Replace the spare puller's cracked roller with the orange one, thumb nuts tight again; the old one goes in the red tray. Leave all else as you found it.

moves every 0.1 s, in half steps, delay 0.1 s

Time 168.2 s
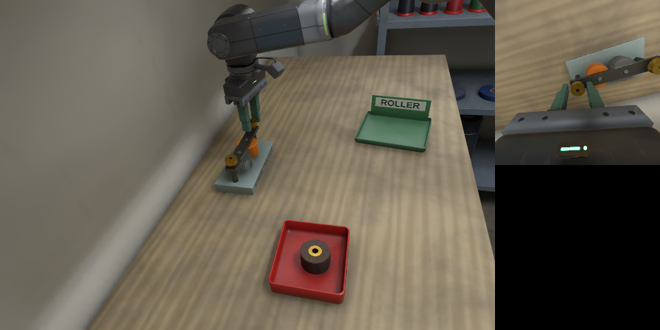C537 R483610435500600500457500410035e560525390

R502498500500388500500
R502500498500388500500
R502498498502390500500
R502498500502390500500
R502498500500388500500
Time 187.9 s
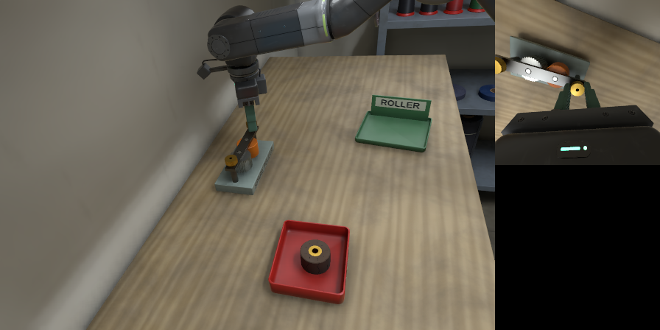C537 R483611435500600500499500600025e560525390

hold
hold
hold
R502500498500454500500
R502500498500408500500
R502498498500390500500
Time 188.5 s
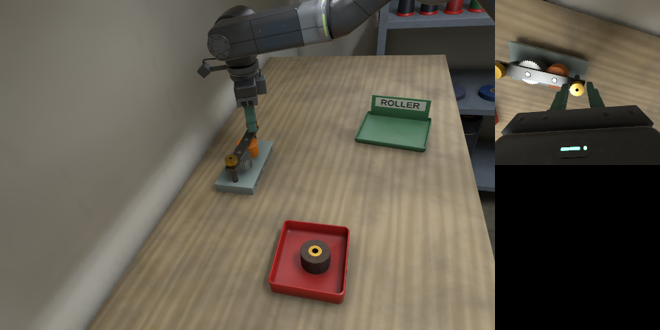C537 R483611435500600500491500600035e560525390

R502498500500388500500
R502498500500388500500
R502498500500390500500
R502498498500390500500
R502498498500388500500
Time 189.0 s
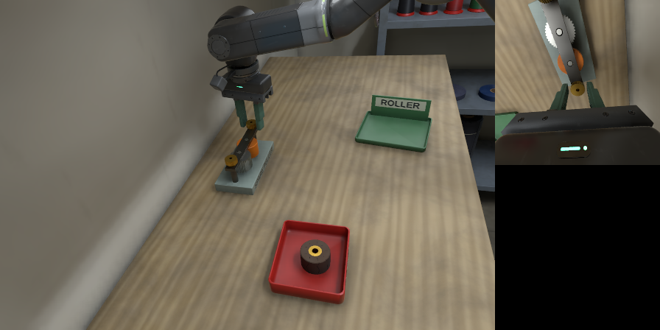C537 R483611435500600500409500542035e560525390

R500498500500388500500
R500498500500390500500
R502498500500390500500
R502498498500388500500
R502498500500388500500
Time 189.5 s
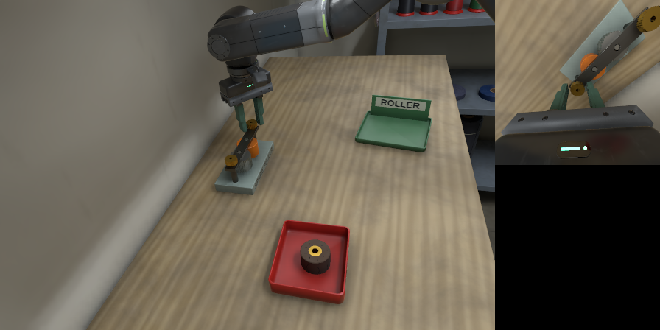C537 R483611435500600500418500443035e560525390

R502500500500390500500
R502498500500390500500
R502498498500388500500
R502498498502388500500
R502498498502390500500
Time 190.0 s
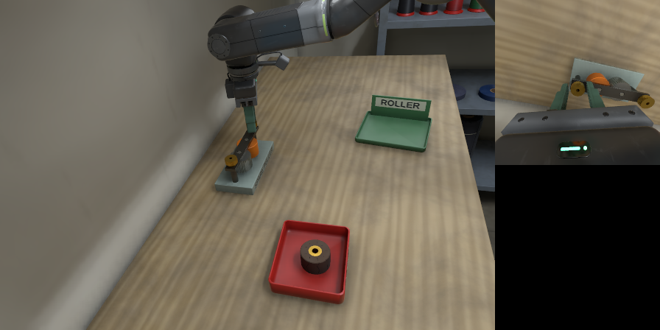C537 R483611435500600500508500400035e560525390

R502498500500390500500
R502498500500388500500
R502498500500388500500
R502498498500390500500
R502500500500390500500
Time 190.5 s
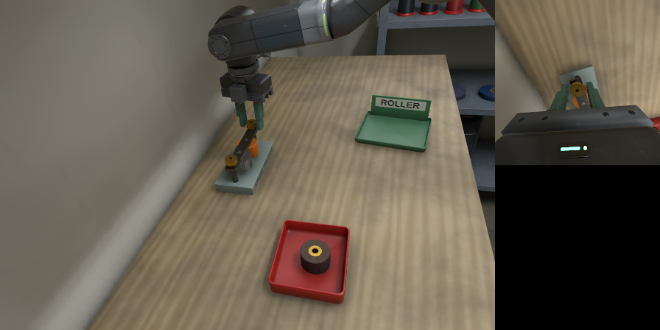C537 R483611435500600500590500457035e560525390

R502500500502388500500
R502498500502388500500
R502496498500392500500
R502498498500410500500
R502498500500432500500
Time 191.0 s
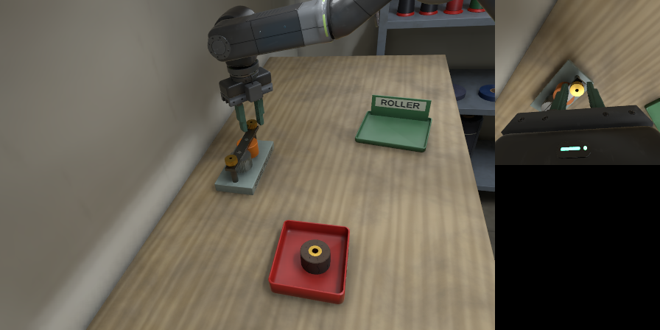C537 R483611435500600500583500556035e560525390

R502498500500462500500
hold
R502500498500498500500
R500498498500500500465
hold
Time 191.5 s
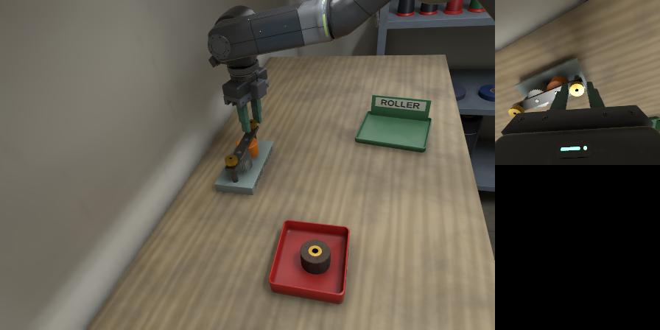C537 R483611435500600500560500580035e560525390

R502498500
hold
hold
hold
R502498500500544500500
R502498500500590502500
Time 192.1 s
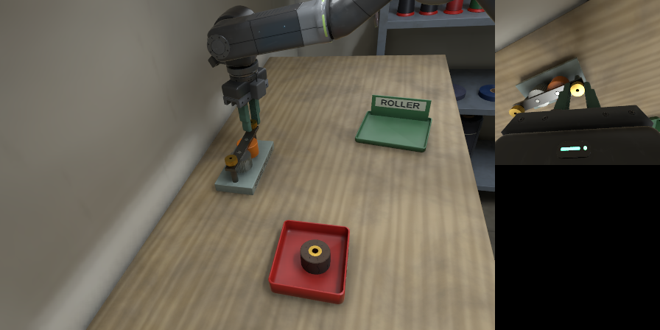C537 R483611435500600500561500580026e560525390

R502498500500606502500
R502498500500606500500
R502498500500606500500
R502498500500606502500
R502498500500606502500
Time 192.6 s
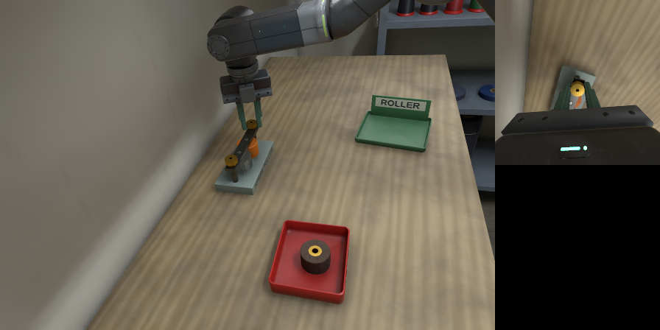C537 R483611435500600500600500499026e560525390

R502498500500608502500
R502498500500608502500
R502498500500606502500
R502498500500606500500
R502498500500606500500
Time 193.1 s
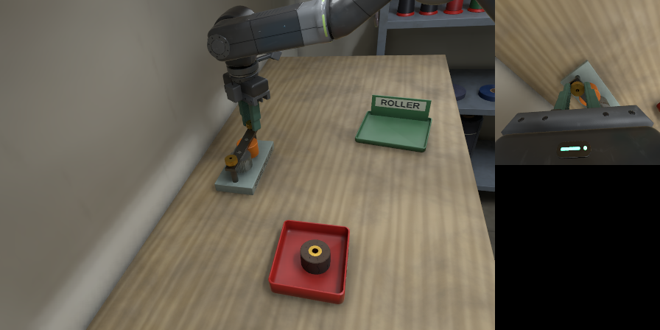C537 R483611435500600500553500415026e560525390

R502498500500606500500
R502498500500606500500
R502498500500608500500
R502498500500608500500
R502498500500606500500
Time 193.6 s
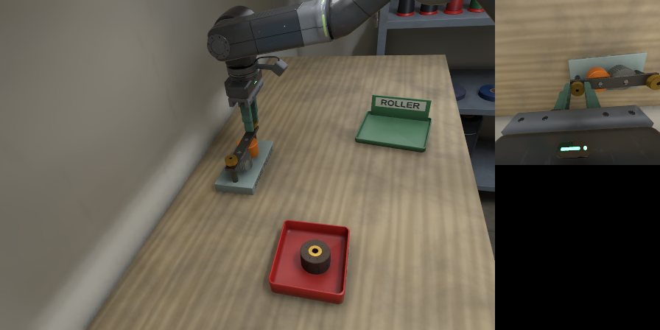C537 R483611435500600500457500410026e560525390

R502498500500606500500
R502498500500606500500
R502498500500606500500
R502498500500608500500
R502498500500604500500
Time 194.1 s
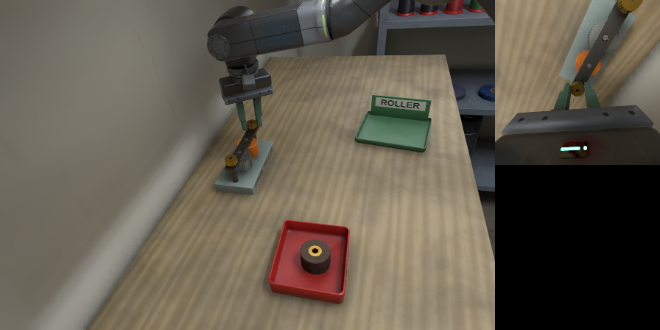C537 R483611435500600500401500487026e560525390

R502498500500588500500
R502498500502566500500
R502498498502538500500
hold
hold
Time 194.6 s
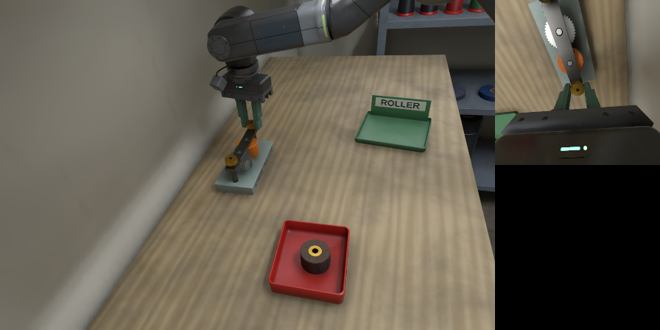C537 R483611435500600500415500552025e560525390

hold
hold
R502498498500502502517
hold
hold
hold
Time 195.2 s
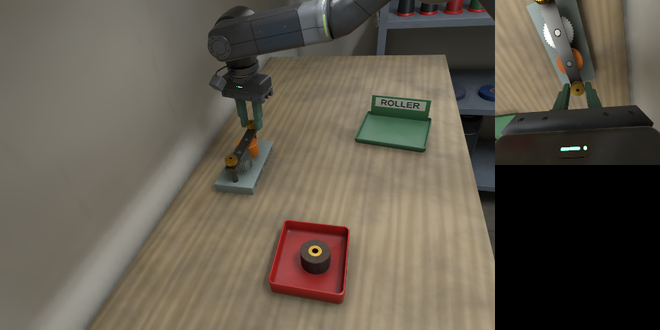C537 R483611435500600500416500554040e560525390

hold
hold
R502480500
R504460500
R510440498
R518432494
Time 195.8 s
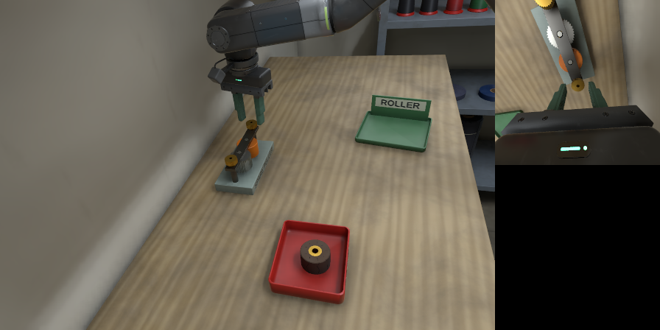C537 R484605435500600501416499554042e561523390

R532432488
R542444484
R542458486
R536472488
R522484494
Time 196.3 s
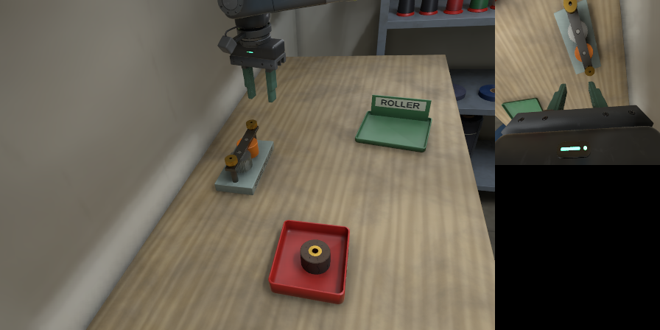C537 R492591432499600501416499554042e570511386

hold
hold
hold
hold
hold
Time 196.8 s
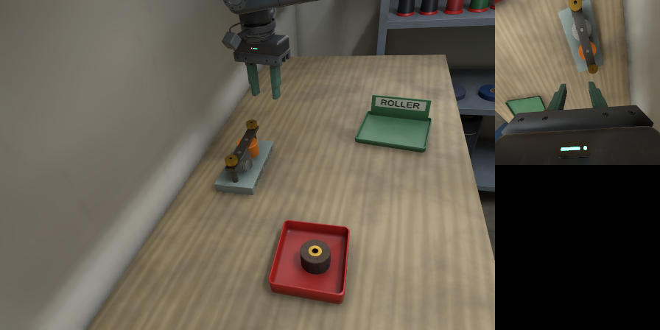C537 R494590432500600500416499554042e572509386

hold
hold
hold
hold
hold
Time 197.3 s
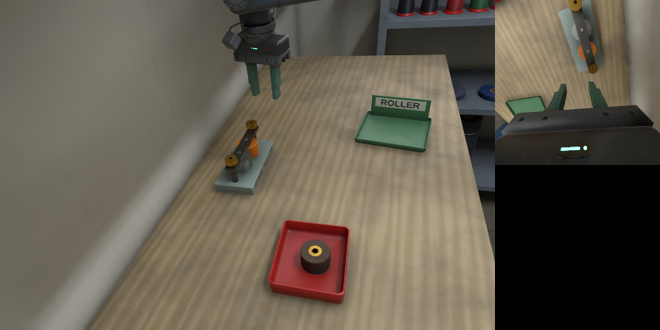C537 R494590432500600500416499554042e572509386

done
